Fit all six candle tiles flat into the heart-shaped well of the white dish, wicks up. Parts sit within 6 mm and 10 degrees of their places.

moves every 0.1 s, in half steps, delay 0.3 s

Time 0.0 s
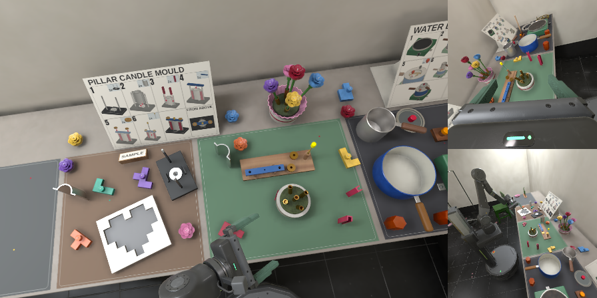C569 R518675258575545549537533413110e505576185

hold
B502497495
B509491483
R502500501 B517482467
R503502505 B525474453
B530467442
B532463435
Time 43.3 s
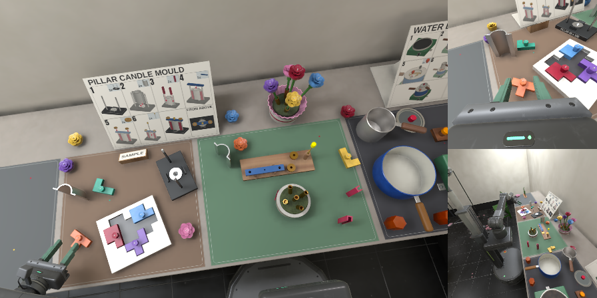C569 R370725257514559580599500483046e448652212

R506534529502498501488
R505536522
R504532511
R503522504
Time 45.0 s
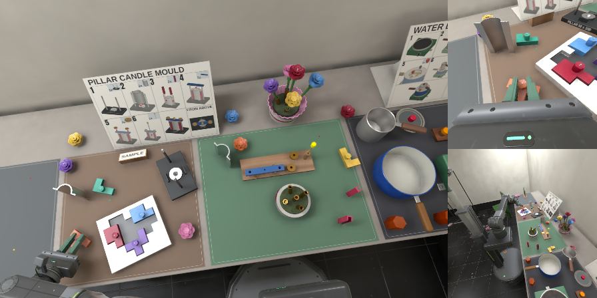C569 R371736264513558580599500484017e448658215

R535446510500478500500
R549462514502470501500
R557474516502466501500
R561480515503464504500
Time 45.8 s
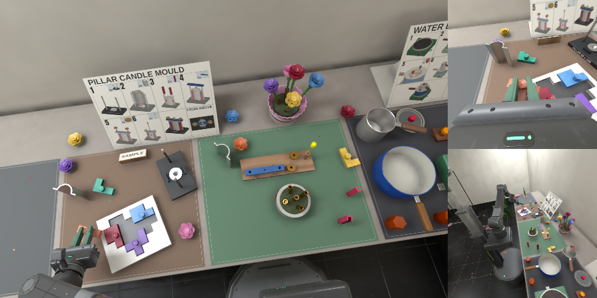C569 R388720269480556580597502523017e464618217

R565498513500464500500
R567500512498466499500
R567502512499466497500
R565504513498468495500
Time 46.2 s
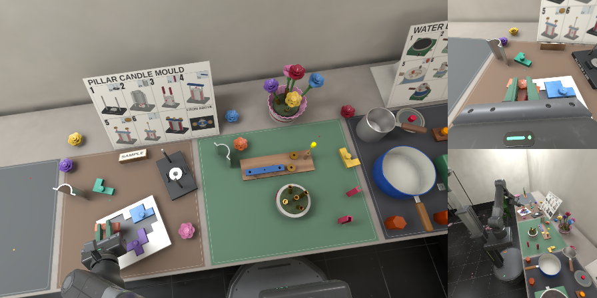C569 R401720272458555572587503549017e474606219

R558504512499474493500
R551506509501478494500
R543510507499484497500
R535512505500492500500
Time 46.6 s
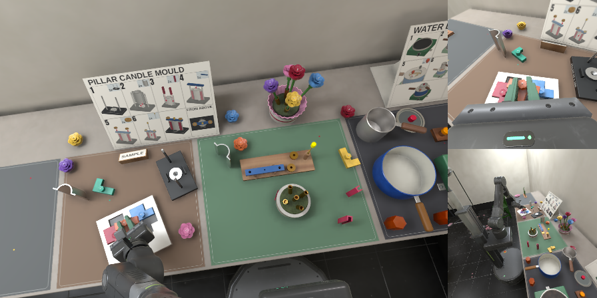C569 R415721275444558559573501568017e482600223

R522514506502496501500
R510516502
hold
R501502498
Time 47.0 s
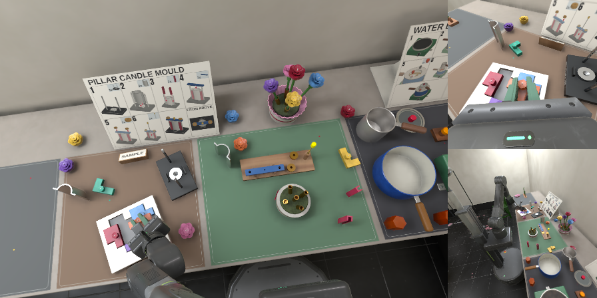C569 R423724276440559554567500574017e482601225

hold
hold
R502512501
R502524501
R502524501
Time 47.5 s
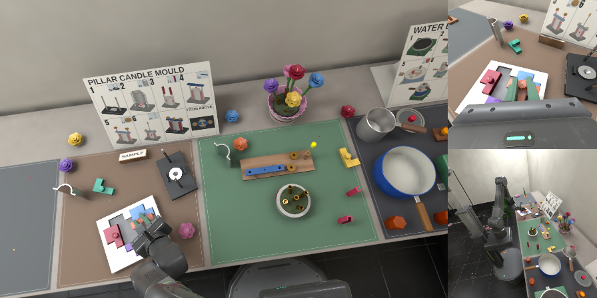C569 R423725276440558554567500574017e480602225

R503522499
R503520499
R502518501
R503514499
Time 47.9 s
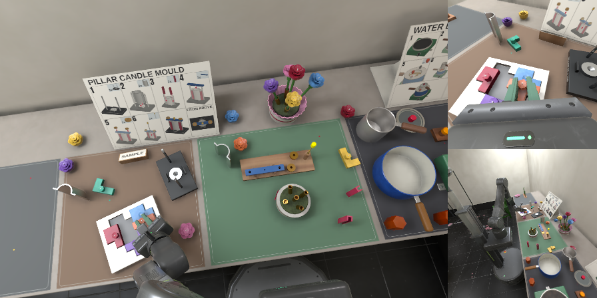C569 R423731276440558554567500574017e476606226

R501512498
hold
hold
R502502501500498500510
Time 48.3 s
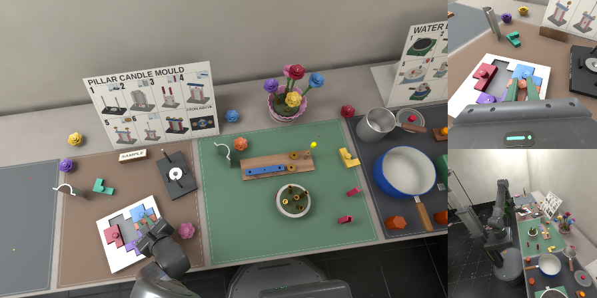C569 R423735276440558554567500574017e474609226

hold
hold
hold
hold
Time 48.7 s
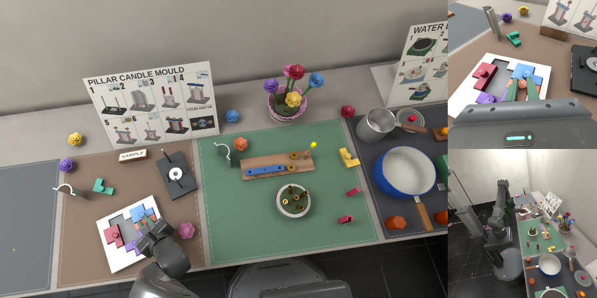C569 R423735276439558554566500575017e473610226

hold
hold
hold
R503488499
R503474499
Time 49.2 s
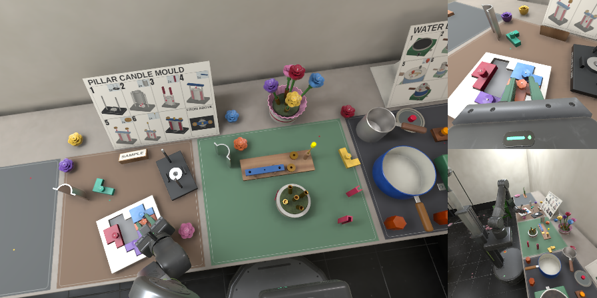C569 R423735276439558554566500575027e473610227

R504452500499504502500
R512434503499506502510
R533420509498512504500
R556418517499518506519
R575430524499522506500
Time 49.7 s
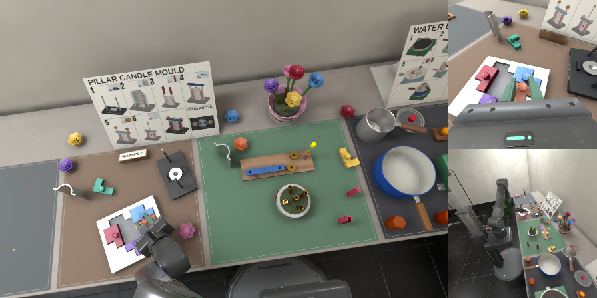C569 R423728276440558555568501574027e480602225

R589448531500526504500
R599464533499528502500
R606478534498530499500
R608486533499530497500
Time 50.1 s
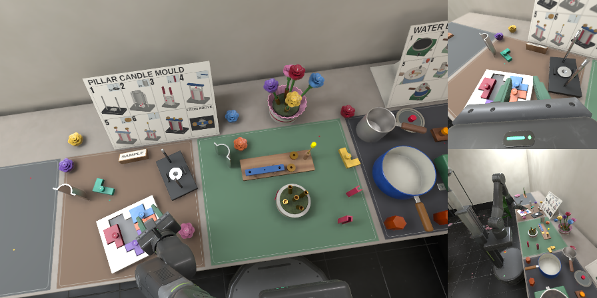C569 R437711281446556563577504563046e496589224

R608492533499530497500
R608498533497532496500
R610500534495532496500
R611500532495532496500
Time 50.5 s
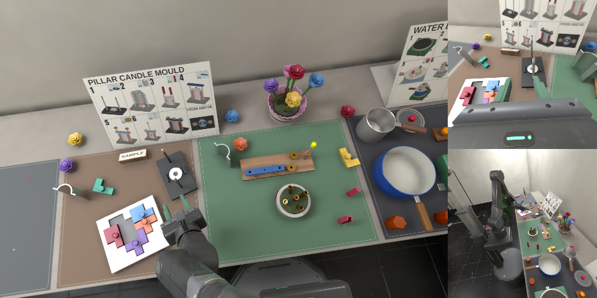C569 R460707288461557573589504545046e507584226

R609500531495532496500
R609502531495532496500
R609500531496532498500
R610500529496532498500
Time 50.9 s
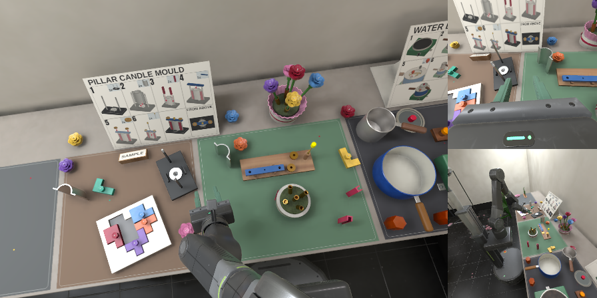C569 R484707295481560578598503522046e516581230

R610502529495532497500
R608500529495532497500
R608498529496530498500
R608498529498530499500
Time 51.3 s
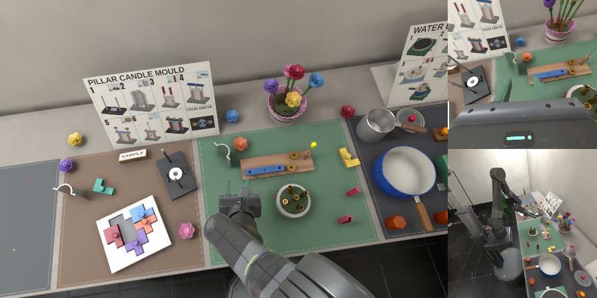C569 R508707302501563578600501497046e525580234

R608500529498532499500
R608500529497532501500
R607500526499530502500
R607502526500530500500
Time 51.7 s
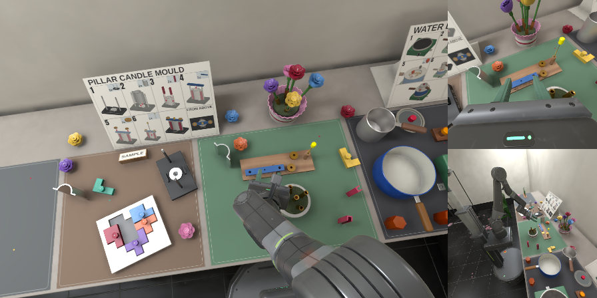C569 R532707309519565573597500474046e534579239

R606504528500530500500
R605506529500530500500
R604510527500530500500
R602516528500530500500
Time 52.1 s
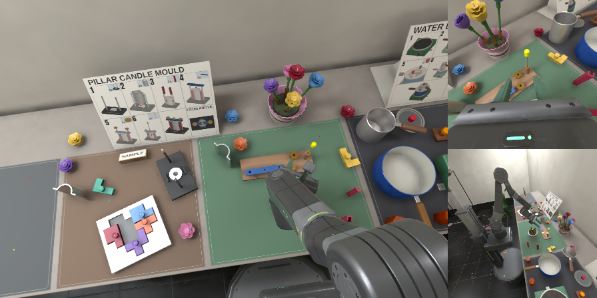C569 R556708316535566566588501452046e543580245

R599524529499530502500
R591534527499528502500
R581542525498524499500
R560546519498518499500
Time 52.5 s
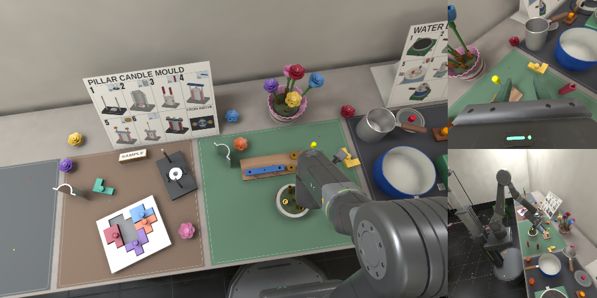C569 R579711322549567556575501434046e553585255

R538546513497512501500
R518534508499506502500
R509520504500502500500
R502508501
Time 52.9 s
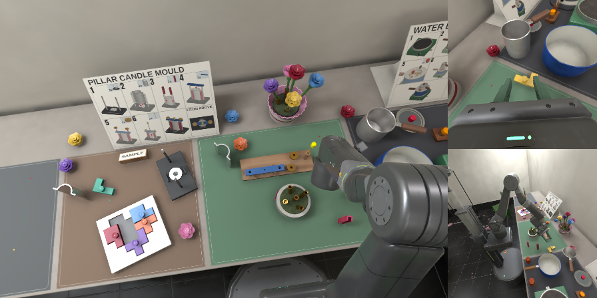C569 R595721328557568546563500422046e560594267

hold
hold
hold
hold
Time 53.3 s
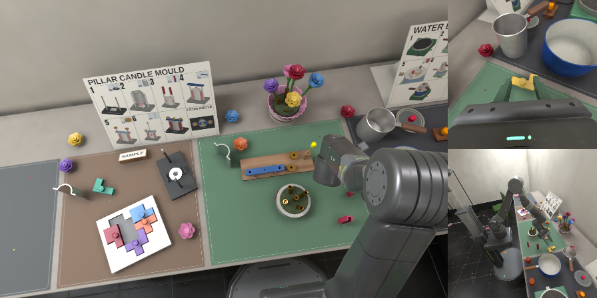C569 R597725329557569545561500421046e560596270

hold
R497498496
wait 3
R505506504
R511514510
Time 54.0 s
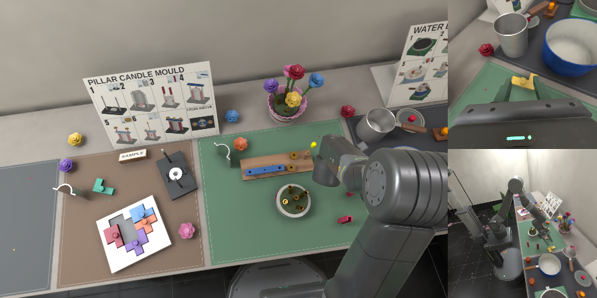C569 R596725329557569545561500421046e560596270

R516526512
R518536513500500500488
R513536510
R506528505
R501520498
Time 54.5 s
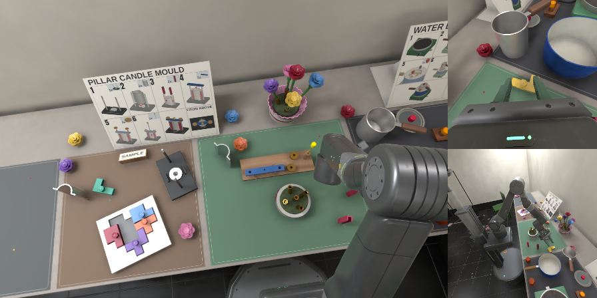C569 R599730331557569545561500421046e562601275

R499514497
hold
hold
R499498497500498500466
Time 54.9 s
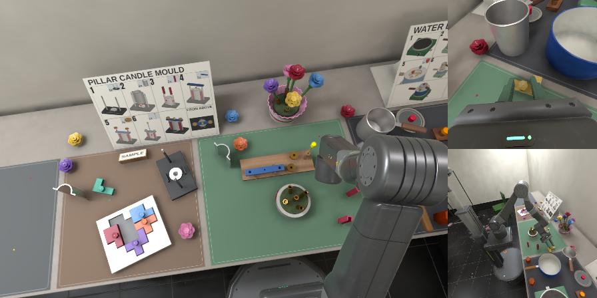C569 R601736332557569545561500421034e563605279

hold
hold
hold
hold
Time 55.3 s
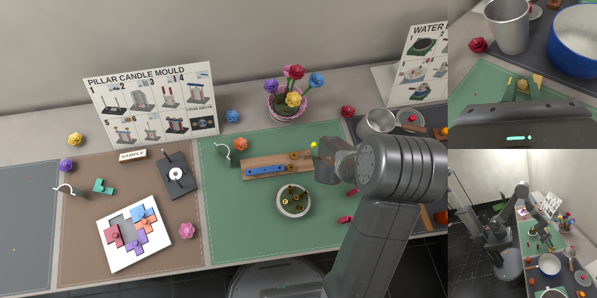C569 R601736332557569545562500422017e563605280

hold
R501486498
R499468497
R493442497500492500500
R483422494502482501500
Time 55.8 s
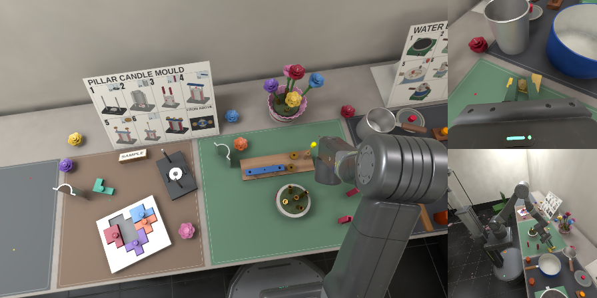C569 R601735332557569545562500422017e563604279

R467416487502474501500
R451424477499466502500
R440440472497462501500
R433454469497462501500
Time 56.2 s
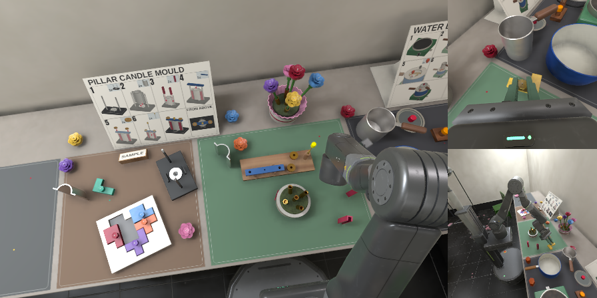C569 R597720331551569552571501430017e562592265

R428466466497464501500
R425474463496464500500
R423482462496462500500
R421486461495462502500
